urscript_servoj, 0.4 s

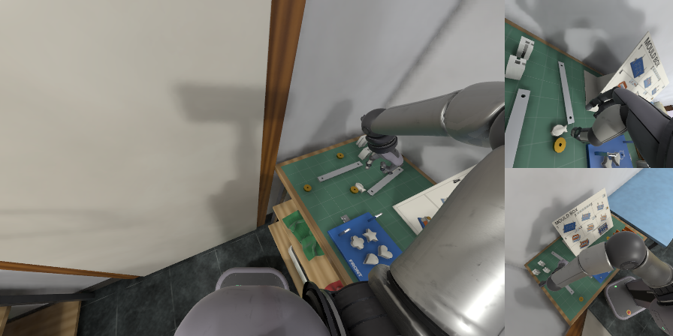R joints 146 26 -8 96 -64 -63 127, 446 -414 893, 0 0 -100, -31 -95 0, 25, tips 12 14 104, 13 66 105, 5 37 62, -8 34 56. Torso joints 686. Base. Head 0 54. Camera 123 -2 1349, 58 0 -81, 0 -100 0
servoj([2.5470, 0.4463, -0.1370, 1.6829, -1.1099, -1.0983, 2.2160])
rq_move(176)
set_thumb([0.012, 0.014, 0.104])
set_index([0.013, 0.066, 0.105])
set_middle([0.005, 0.037, 0.062])
set_ring([-0.008, 0.034, 0.056])
set_torso([0.686])
set_base([0.000, 0.000, 0.0000])
set_head([-0.0010, 0.9493])

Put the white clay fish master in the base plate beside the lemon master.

servoj([2.3706, 0.4347, -0.1186, 1.6418, -1.0552, -1.0578, 2.3867])
rq_move(174)
set_thumb([0.012, 0.013, 0.104])
set_middle([0.005, 0.037, 0.063])
